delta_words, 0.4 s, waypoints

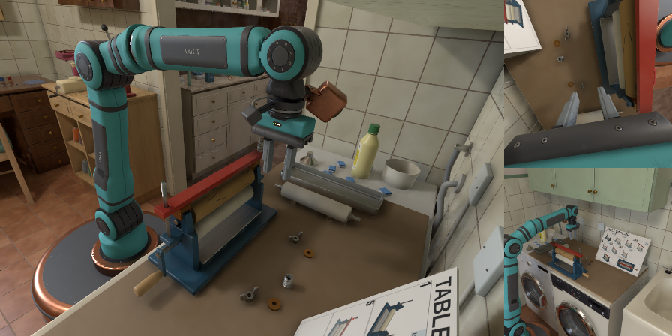R 72 270 478, 0 100 0, -82 0 58, 35. Base. Camera 510, 3 49 87, 100 -7 0

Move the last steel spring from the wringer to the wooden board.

R left 20 up 49 away 102 tipaway 0 B500499500
